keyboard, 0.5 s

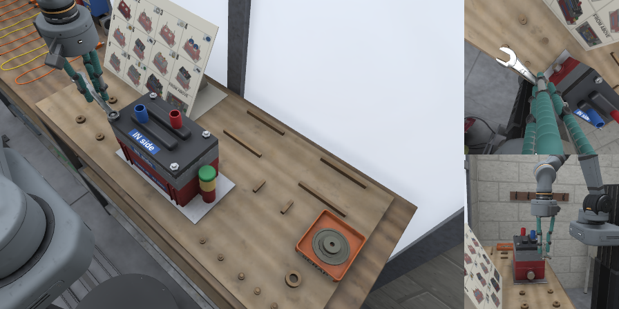R -321 522 561, 0 100 0, 76 0 65, 27. Base. Camera 1560, 2 81 59, 100 -2 0

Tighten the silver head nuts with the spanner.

> d23 f1 w13 e17 x26
